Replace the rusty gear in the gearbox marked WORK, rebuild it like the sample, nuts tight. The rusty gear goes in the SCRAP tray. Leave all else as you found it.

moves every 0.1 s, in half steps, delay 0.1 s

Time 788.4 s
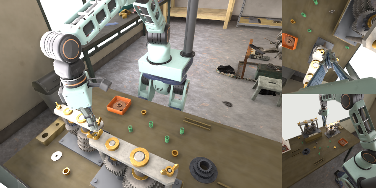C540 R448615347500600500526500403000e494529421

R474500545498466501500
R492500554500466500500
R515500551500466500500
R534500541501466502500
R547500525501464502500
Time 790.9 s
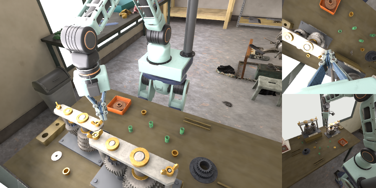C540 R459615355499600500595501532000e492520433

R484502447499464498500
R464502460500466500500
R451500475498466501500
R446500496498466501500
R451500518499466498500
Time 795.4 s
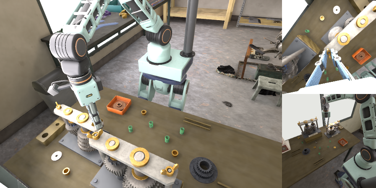C540 R452618353500600500450500586017e478526434

hold
hold
R500500500500544500500
R500500500500588500500
R500500500500604500500
R500500500500604500500
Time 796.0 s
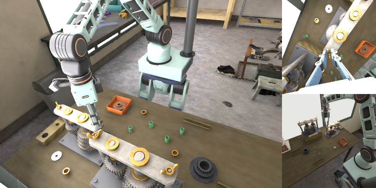C540 R452618353500600500489500599017e481525433

R500500500500606500500
R500500500500604500500
R500500500500606500500
R500500500500606500500
R500500500500608500500
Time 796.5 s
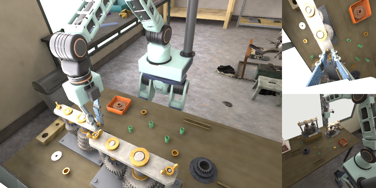C540 R452618354500600500576500565017e486524431

R500500500500602500500
R500500500500564500500
hold
hold
R500500500500504500500
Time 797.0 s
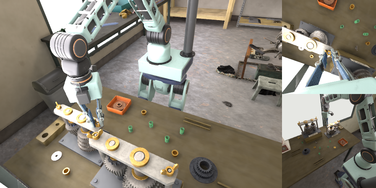C540 R452618353500600500599500514018e489523429

R500500500500504500512
hold
hold
hold
hold
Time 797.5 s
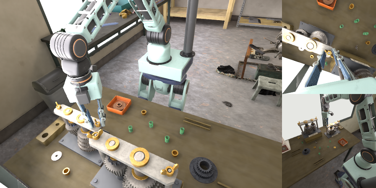C540 R452618353500600500599500513030e489523429

hold
R500486500
R498472501
R500450504
R500436513500500500540
R501434533500500500540
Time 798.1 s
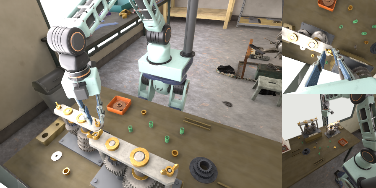C540 R452610354500600500599500513030e490521432

R503444555500500500540
R504452574500500500539
R505456585
R505460585502500499500
R503464577
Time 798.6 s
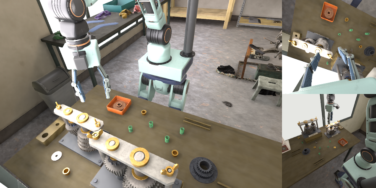C540 R453596372499600499599501513080e498510449

R501474555
R502484535
R501494515
hold
hold
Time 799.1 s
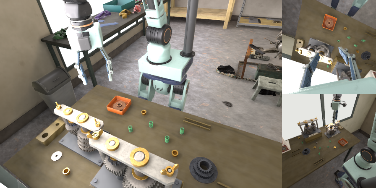C540 R453591383500600500599500513080e501507456

hold
hold
hold
hold
hold
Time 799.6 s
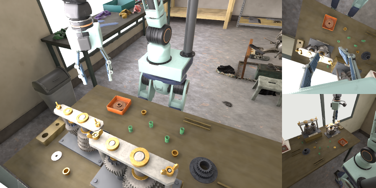C540 R453591383500600500599500513080e501507456

hold
hold
hold
hold
hold
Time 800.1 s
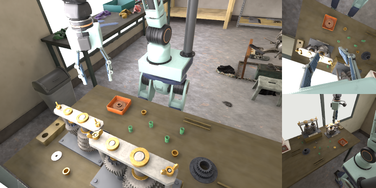C540 R453591383500600500599500513080e501507455

done
